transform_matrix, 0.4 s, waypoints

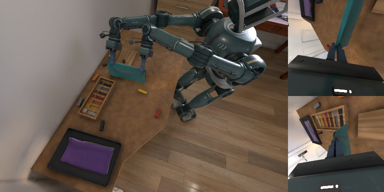R 707 -77 176, 29 53 -80, -39 -69 -60, 3. L 543 18 183, 29 55 -79, -38 -69 -62, 8. Base. Camera 685 520 808, -15 -46 -88, -97 24 5
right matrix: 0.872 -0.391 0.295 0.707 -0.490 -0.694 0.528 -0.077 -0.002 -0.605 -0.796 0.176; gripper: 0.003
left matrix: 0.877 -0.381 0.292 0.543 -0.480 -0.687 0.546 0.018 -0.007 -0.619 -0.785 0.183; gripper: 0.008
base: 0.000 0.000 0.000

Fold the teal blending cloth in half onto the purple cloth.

right matrix: 0.872 -0.391 0.296 0.707 -0.490 -0.693 0.529 -0.078 -0.002 -0.606 -0.796 0.176; gripper: 0.004
left matrix: 0.877 -0.381 0.292 0.543 -0.480 -0.687 0.546 0.017 -0.008 -0.619 -0.785 0.183; gripper: 0.005
base: 0.047 0.069 0.000
